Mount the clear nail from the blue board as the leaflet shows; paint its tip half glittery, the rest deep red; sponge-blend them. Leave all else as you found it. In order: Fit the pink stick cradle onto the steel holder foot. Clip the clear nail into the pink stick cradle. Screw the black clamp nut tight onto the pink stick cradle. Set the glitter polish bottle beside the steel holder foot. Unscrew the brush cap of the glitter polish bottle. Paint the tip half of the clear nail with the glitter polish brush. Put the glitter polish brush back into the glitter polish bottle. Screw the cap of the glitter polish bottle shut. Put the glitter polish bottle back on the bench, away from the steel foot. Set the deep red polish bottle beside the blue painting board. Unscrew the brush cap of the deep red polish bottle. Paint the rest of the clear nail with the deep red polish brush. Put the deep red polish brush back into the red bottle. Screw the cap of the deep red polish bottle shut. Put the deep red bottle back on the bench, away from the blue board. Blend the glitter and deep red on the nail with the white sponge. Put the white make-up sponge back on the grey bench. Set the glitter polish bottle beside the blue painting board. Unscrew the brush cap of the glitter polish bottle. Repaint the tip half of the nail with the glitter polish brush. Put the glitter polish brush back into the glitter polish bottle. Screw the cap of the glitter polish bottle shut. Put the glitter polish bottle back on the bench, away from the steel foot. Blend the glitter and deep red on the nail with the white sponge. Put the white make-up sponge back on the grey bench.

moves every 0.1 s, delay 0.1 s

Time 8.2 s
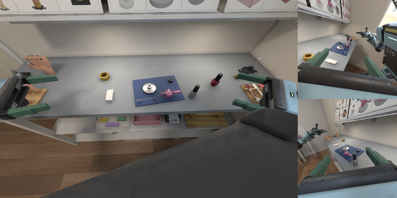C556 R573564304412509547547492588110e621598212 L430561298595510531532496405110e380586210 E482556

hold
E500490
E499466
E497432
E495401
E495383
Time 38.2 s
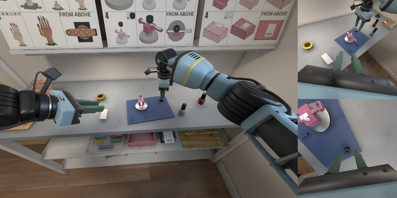C543 R519598359500600499508501600040e564549297 L455570311557560555569501428026e359548240 E499543

L490496492501508498500
hold
L499500500
hold
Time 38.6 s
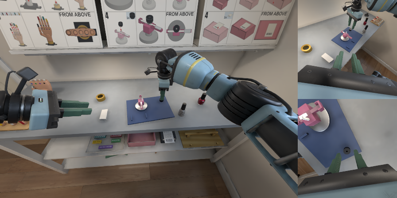C543 R518598359500600500508500600040e564550297 L450567307566557549560500420026e356546230 E499543

hold
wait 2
R500499500
hold
hold
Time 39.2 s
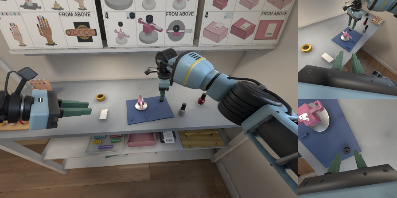C543 R518598359500600500508500600040e564549297 L450567307566557549560500420026e356546230 E499543

hold
R500504499
R499508499
R499513499500499500500
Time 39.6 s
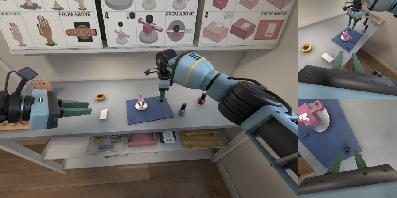C543 R518599358500600500508500600040e564550297 L450567307566557549560500420026e356546230 E499543

R500515499
R500513499
R500508500
hold
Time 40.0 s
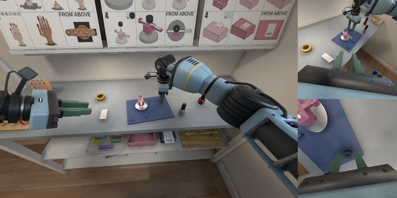C543 R518604358500600500507500600040e565553297 L450567307566557549560500420026e356546230 E499543

hold
R500500500500500500472
hold
hold
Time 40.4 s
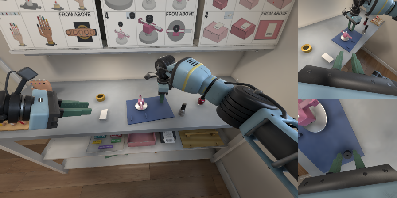C543 R518605358500600500507500600027e564553297 L450567307566557549560500420026e356546230 E499543

hold
R500499500
R500494500
R500485500
R499473500
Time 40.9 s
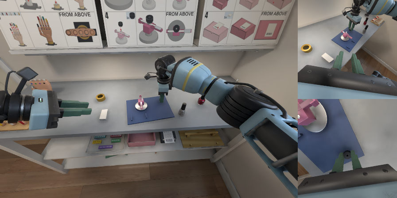C543 R518604358500600500507500600023e564553297 L450567307566557549560500420026e356546230 E499543

R496466498
R486470493500497500500
R476479489500493500500
R467488485500491500500
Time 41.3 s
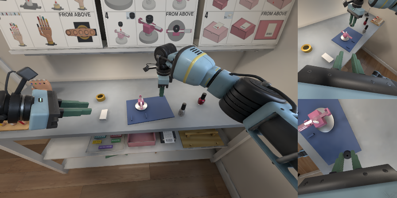C543 R516591357500600500506500600023e563546297 L450567307566557549560500420026e356546230 E499543

R463495482500490500500
R462498482500490500500
R464498483499490500500
R473498487499493500500
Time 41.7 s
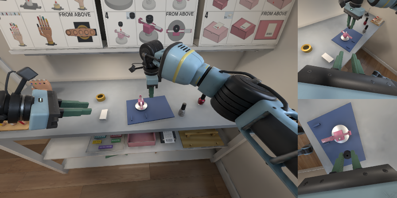C543 R503588351500600500493500600023e556545297 L450567307566557549560500420026e356546230 E499543

R483499492500496500500
R493500497
hold
hold
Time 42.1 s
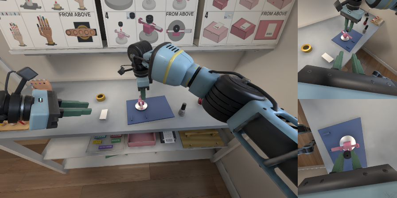C543 R492588346500600500484500599023e550544296 L450567307566557549560500420026e356546230 E499543

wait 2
R499500501
R498500501
R497499502
R497500502501499500500
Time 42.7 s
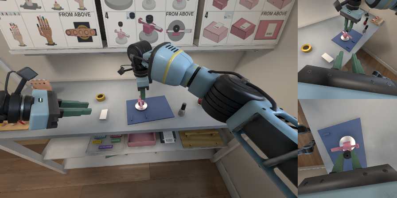C543 R492588346500600499484501599023e549544296 L450567307566557549560500420026e356546230 E499543

hold
R499502500
R500504500
R500506500
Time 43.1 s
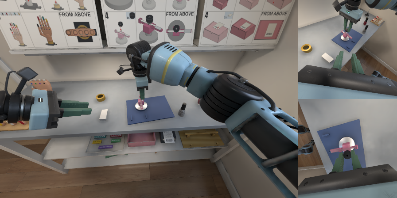C543 R491588347500600500483500599023e548544296 L450567307566557549560500420026e356546230 E499543

R500507500
R500507500
R500505500
R500503500
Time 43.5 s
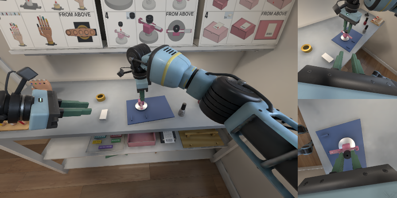C543 R491590347500600500483500599023e548545296 L450567307566557549560500420026e356546230 E499543

hold
hold
R500503500500524501500
R500503500500548501500
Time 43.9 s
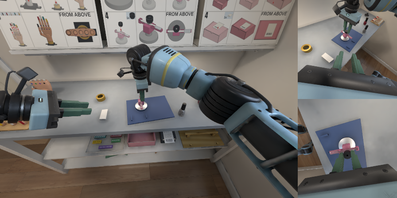C543 R491591347500600500487500599022e548545296 L450567307566557549560500420026e356546230 E499543

R500503500501557500500
R500503500501558500500
R500503500501558500500
R501503500500558500500
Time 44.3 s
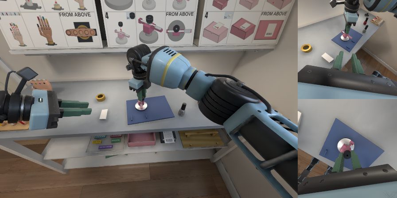C543 R491591347500600500565500576022e548546296 L450567307566557549560500420026e356546230 E499543

R501503500500558500500
R501503500501558499500
R500503500501558499500
R501503500500558500500e498509500
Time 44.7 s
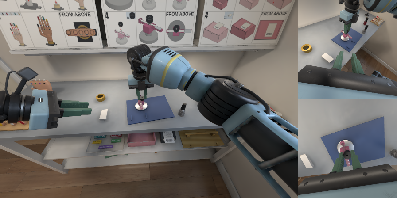C543 R491591347500600500600500502022e548547296 L450567307566557549560500420026e356546230 E499543

R501503500500558500500
R501503500500558499500
R500503500500558499500
R501503500500559500500
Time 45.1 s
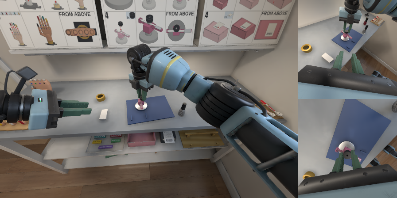C543 R491590347500600500567500426022e547549295 L450567307566557549560500420026e356546230 E499543

R501503500500559500500
R501503500500554499500
R500502500499534499500
R500502500499513500500
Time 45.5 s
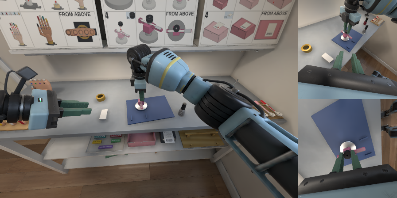C543 R491591347500600500501500400022e547551295 L450567307566557549560500420026e356546230 E499543

R500502500500503500500
hold
hold
R500500500
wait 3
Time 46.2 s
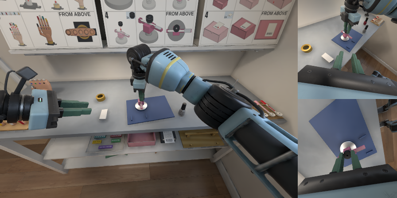C543 R491590347500600500489500401022e546551295 L450567307566557549560500420026e356546230 E499543

R500500500500500500511
hold
hold
hold
R500500500500498500500
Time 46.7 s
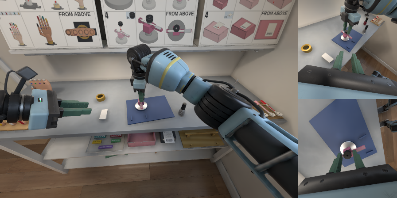C543 R491591347500600500489500401033e547551295 L450567307566557549560500420026e356546230 E499543

R500501500499482500500
R500502500499461500500
R500501500500449500500
R500501500500446500500
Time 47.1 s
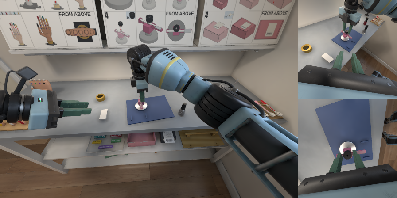C543 R491591347500600499527499404033e546550295 L450567307566557549560500420026e356546230 E499543

R501500500500446500500
R500500500500446500500
R500500500500446500500
R500500500500446500500
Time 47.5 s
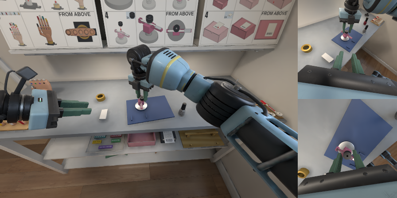C543 R491591346500600500588500453033e547549295 L450567307566557549560500420026e356546230 E499543

R501500500500446500500
R500500500500446500500
R500500500499446500500
R500500500500445499500
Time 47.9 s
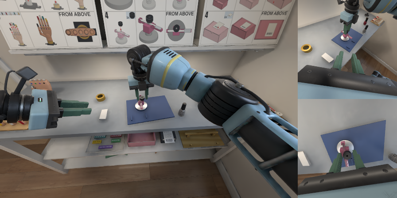C543 R491591346500600500595500530033e548547296 L450567307566557549560500420026e356546230 E499543

R500499500500445500500
R500499500499446500500
R500500500499446500500
R499500500500446500500
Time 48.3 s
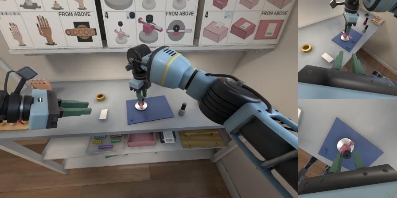C543 R491591347500600500553500585033e548546296 L450567307566557549560500420026e356546230 E499543

R500500500500446500500
R500500500500446500500
R500500500500446500500
R500500500499446500500
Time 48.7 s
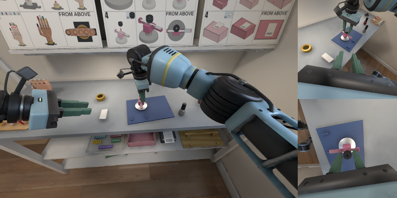C543 R491591346500600500475500597033e549545296 L450567307566557549560500420026e356546230 E499543

R500500500499446500500
R500500500500446500500
R500500500500446500500
R500500500500446500500
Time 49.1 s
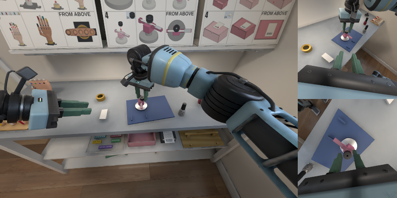C543 R491591346500600500409499540033e549544296 L450567307566557549560500420026e356546230 E499543

R500500500499445500500
R500500500499447500479
R500500500500464500500
R500500500500485500500
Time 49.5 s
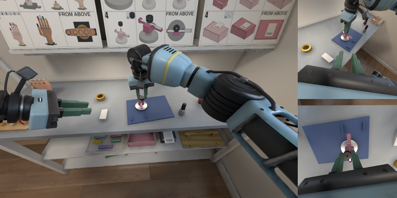C543 R491591346499600499406499465024e549543296 L450567307566557549560500420026e356546230 E499543

R500500500500497500500
R500500500500502500500
R500500500500519500500
R500500500500540500500e499504500
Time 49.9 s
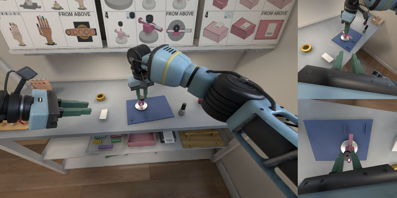C543 R491591346500600499407499463024e549543296 L450567307566557549560500420026e356546230 E499543

R500500500501551500500
R500500500501553500500
R500500500501554500500
R500500501500554500500
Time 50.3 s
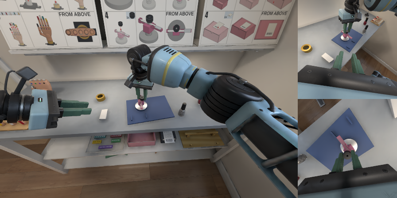C543 R491591346499600500403500526024e549545296 L450567307566557549560500420026e356546230 E499543

R500500501500554500500
R500500500501554500500
R500500500501554500500
R500500500501554500500
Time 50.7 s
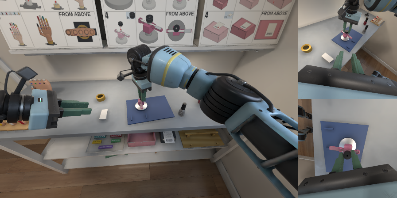C543 R491591346499600500461500592024e549545296 L450567307566557549560500420026e356546230 E499543

R500500500501555499500
R500500500500555499500
R501500500500554500500
R501500500501554500500
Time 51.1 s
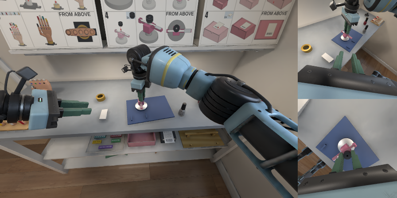C543 R491591346500600500540500592024e548546296 L450567307566557549560500420026e356546230 E499543

R501500500501554499500
R500500500500554499500e496505499
R500500500500554499500
R500500500500554500500
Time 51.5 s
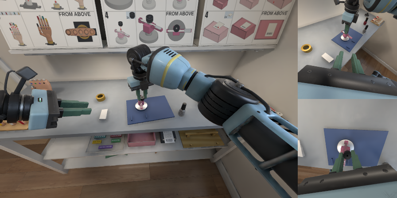C543 R491591346500600500594500535024e548547296 L450567307566557549560500420026e356546230 E499543

R500500500500554500500
R500500500500554500500
R500500500500555499500
R500500500500555499500
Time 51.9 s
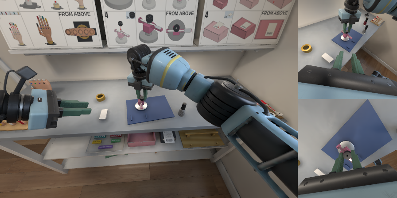C543 R491591346500600500590500457024e547548295 L450567307566557549560500420026e356546230 E499543

R500501500500554500500
R500501500500554500500
R500500500500554500500
R500500500500553500500
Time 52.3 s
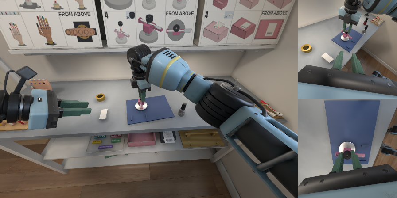C543 R491591347500600499531499405024e547549295 L450567307566557549560500420026e356546230 E499543

R500500500500536500500
R500500500500515500500
hold
hold
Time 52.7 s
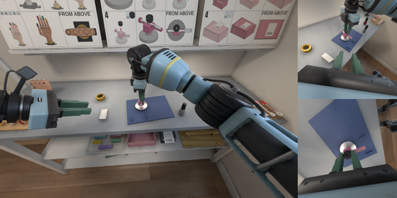C543 R491591346500600499489499401024e547550295 L450567307566557549560500420026e356546230 E499543

R500500500500500500510
hold
hold
hold
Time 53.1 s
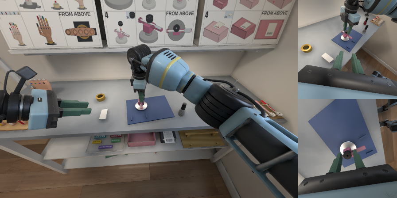C543 R491591346500600500489500401034e547550295 L450567307566557549560500420026e356546230 E499543

R500500500500498500500
R500500500500481500500
R500500500500461500500
R500500500500449500500
R500500500500446500500
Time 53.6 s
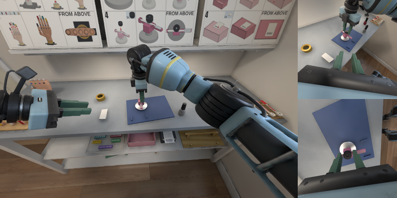C543 R491591346500600500508500400034e547549295 L450567307566557549560500420026e356546230 E499543

R500500500500446500500
R500500501499446500500
R500500500499446500500
R500500500500446500500
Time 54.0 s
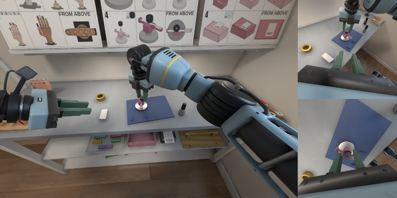C543 R491591346500600500577500436034e547548295 L450567307566557549560500420026e356546230 E499543

R500500500500446500500
R500500500500446500500
R500499500500446500500
R500500500500445500500
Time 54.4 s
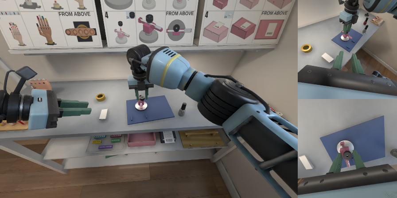C543 R491591346500600500598500521034e548547296 L450567307566557549560500420026e356546230 E499543

R500500500500445500500
R500500500499446500500
R500500500499446500500
R499500500500446500500
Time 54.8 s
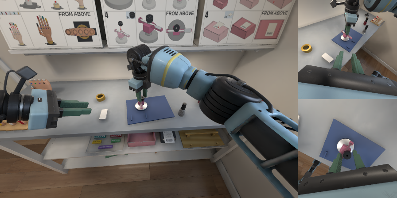C543 R491591346500600500553500585034e548545296 L450567307566557549560500420026e356546230 E499543

R500500500500446500500
R500500500500446500500
R500500500500446500500
R500499500499446500500
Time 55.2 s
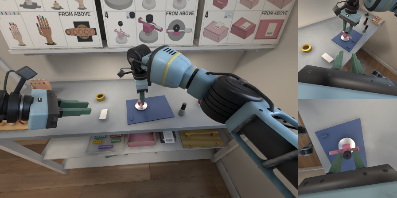C543 R491591346500600500485500599034e549545296 L450567307566557549560500420026e356546230 E499543

R500500500499446500500
R500500500500446500500
R500500500500446500500
R500500500500446500500
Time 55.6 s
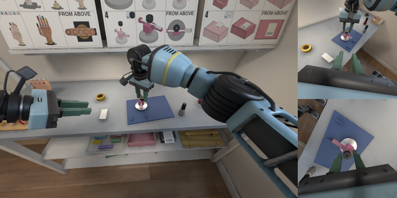C543 R491591346499600500413499549034e549544296 L450567307566557549560500420026e356546230 E499543

R500500500500445500500
R500500500500447500479
R500500500499464499500
R500500500499485499500
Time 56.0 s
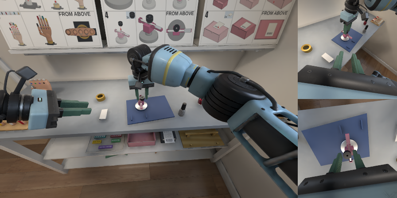C543 R491591346499600500404499472031e549543296 L450567307566557549560500420026e356546230 E499543

R500500500500497500500
R500500500500502500500
R500500500500519500500e500505499
R500500500501541500500
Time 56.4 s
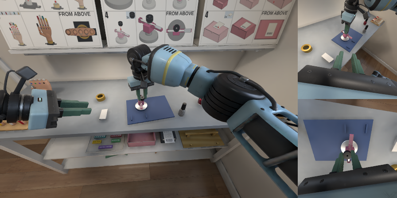C543 R491591346500600499408499460023e549543296 L450567307566557549560500420026e356546230 E499543

R500500500501553500500
R500500500500556500500
R500500500500556500500
R500500500501556500500
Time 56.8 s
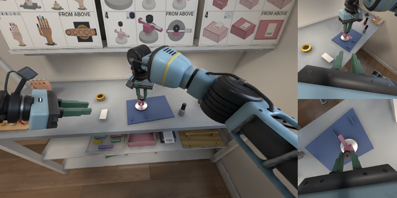C543 R491591346500600500404500529022e548545296 L450567307566557549560500420026e356546230 E499543

R500500500501556500500
R500500500500556500500
R500500500500556500500
R500500500501556500500
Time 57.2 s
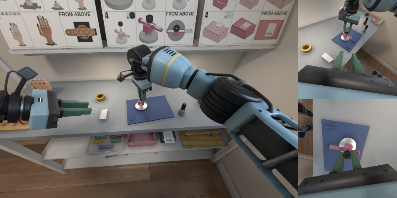C543 R491591346500600500457500590022e548545296 L450567307566557549560500420026e356546230 E499543

R500500500501556500500
R500500501501556500500
R500500501501556500500
R500500501501556500500
